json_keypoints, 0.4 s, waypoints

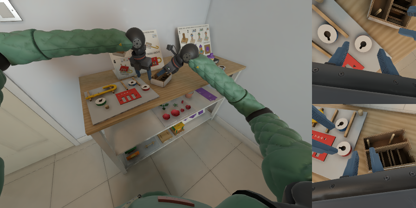R 748 -84 100, 42 61 -67, 83 -56 1, 26. L 721 15 97, 19 -11 -97, -51 -86 0, 66. Base. Camera 145 -9 412, 72 -6 -69, -8 -100 0
{"right": {"points": [698.3, -157.4, 180.9, 729.5, -71.6, 99.8, 767.4, -97.2, 100.1]}, "left": {"points": [698.0, 29.1, 214.1, 699.2, -21.5, 97.2, 742.8, 52.5, 97.1]}, "base": [0.0, 0.0, 0.000]}

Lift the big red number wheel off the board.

{"right": {"points": [698.2, -154.2, 180.9, 729.4, -68.4, 99.7, 767.3, -94.0, 100.1]}, "left": {"points": [699.3, 26.1, 142.8, 700.3, -24.3, 25.7, 743.6, 49.8, 25.7]}, "base": [0.0, -0.1, -0.001]}
